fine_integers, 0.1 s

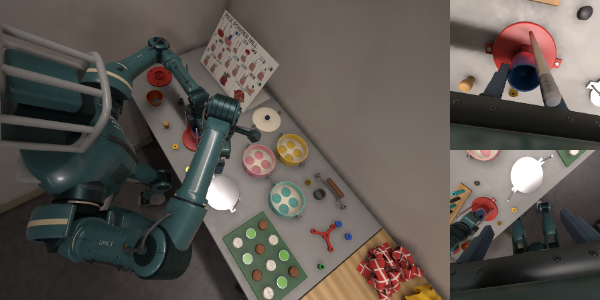R 416 -17 396, 0 0 -100, 0 -100 0, 110. L 352 238 96, -3 -3 -100, 50 -87 1, 51. Base. Camera 368 -307 1020, 10 43 -90, 100 -4 9
41611,-1672,39579,-31399,22,-12,11000,35201,23817,9631,30178,8005,-517,5078,0,0,0

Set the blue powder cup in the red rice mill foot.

41613,-1684,39576,-31399,23,-12,11000,35199,23817,7730,30177,8013,-490,4082,-3,-4,1
